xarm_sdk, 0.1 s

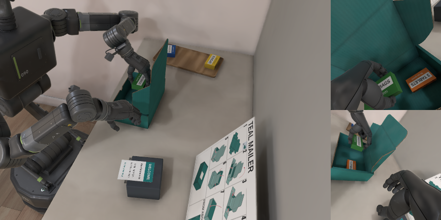R 590 -68 961, 7 15 -99, 41 90 17, 45, tips 15 17 124, 21 77 126, 4 76 125, -13 77 122, -28 80 109. L 496 196 910, 0 -1 -100, -98 -18 0, 49, tips 16 -14 124, 24 -78 126, 7 -78 125, -11 -43 56, -22 -41 51. Base. Camera 978 -587 1674, -29 64 -71, 89 45 4
right.set_servo_cartesian([589.8, -67.7, 960.8, 170.2, 0.0, 155.7])
right.set_gripper_position(398)
right.move_thumb(14.8, 16.8, 124.2)
right.move_index(21.0, 76.9, 125.7)
right.move_middle(4.1, 76.5, 125.3)
right.move_ring(-12.6, 76.9, 121.8)
right.move_little(-27.7, 79.7, 108.9)
left.set_servo_cartesian([495.7, 196.1, 909.9, 179.8, -0.3, -79.7])
left.set_gripper_position(434)
left.move_thumb(15.7, -14.3, 124.3)
left.move_index(23.8, -78.2, 125.8)
left.move_middle(6.6, -78.4, 125.5)
left.move_ring(-10.5, -42.8, 55.7)
left.move_little(-21.8, -41.4, 51.1)
base.move(0.0, 0.0, 0.0)

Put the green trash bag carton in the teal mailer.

right.set_servo_cartesian([590.0, -67.6, 960.6, 170.2, 0.1, 155.7])
right.move_thumb(14.7, 16.9, 124.2)
right.move_index(20.9, 77.5, 125.3)
right.move_middle(4.1, 76.7, 125.3)
right.move_little(-27.6, 79.8, 108.8)
left.set_servo_cartesian([495.5, 196.0, 875.3, 179.8, -0.2, -79.6])
left.set_gripper_position(305)
left.move_thumb(16.6, -27.0, 122.6)
left.move_index(22.7, -72.0, 124.5)
left.move_middle(6.4, -72.2, 124.2)
left.move_ring(-10.7, -43.2, 55.2)
left.move_little(-21.0, -40.4, 51.9)
base.move(-0.1, 0.0, 0.0)
